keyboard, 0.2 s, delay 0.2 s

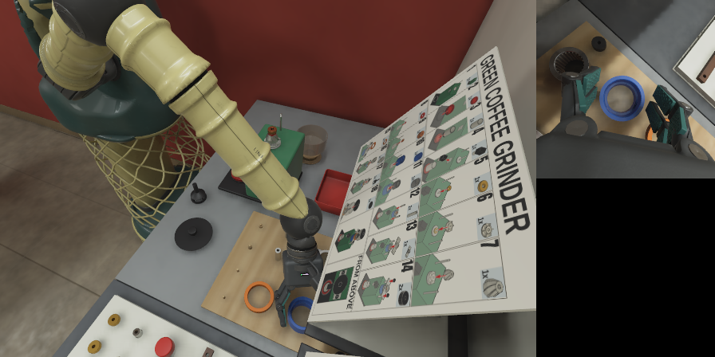R 67 674 192, 4 83 -56, -100 0 -7, 84. Camera 1491, -1 75 66, 100 2 0

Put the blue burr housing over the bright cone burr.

> f1 s1 x26
